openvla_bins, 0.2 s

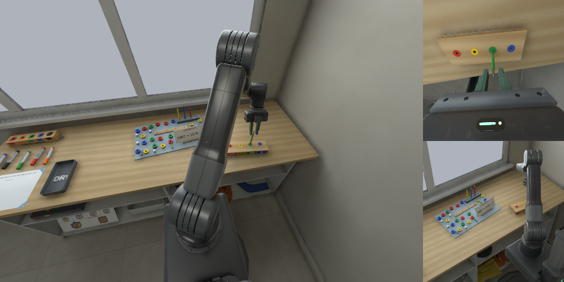R 232 -48 867, 3 84 54, 100 -7 6, 22. Base. Head -11 49. Camera 764, 0 -66 -76

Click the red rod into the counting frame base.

116 104 112 131 128 128 51 128 128 128 128 128
